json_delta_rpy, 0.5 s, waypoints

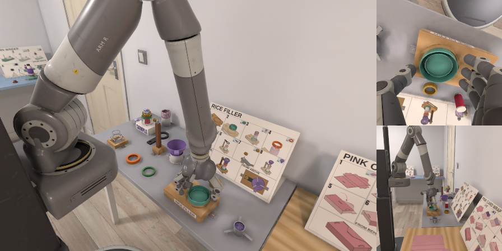R 358 -251 75, 11 2 -99, -13 99 1, 95, tips 0 -61 176, 30 58 178, 0 58 178, -30 58 178. Camera -120 -501 654, 73 47 -49, 56 -83 3

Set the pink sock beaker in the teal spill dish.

{"arm": {"position": {"x": 69.1, "y": 53.1, "z": 64.8}, "rotation": {"roll": -0.3, "pitch": 0.5, "yaw": 0.3}, "grip": 0.54, "thumb": {"thumb_x": 0.0, "thumb_y": 6.7, "thumb_z": 0.0}, "index": {"index_x": 0.0, "index_y": -6.2, "index_z": 0.0}, "middle": {"middle_x": 0.0, "middle_y": -6.2, "middle_z": 0.0}, "ring": {"ring_x": 0.0, "ring_y": -6.2, "ring_z": 0.0}}}
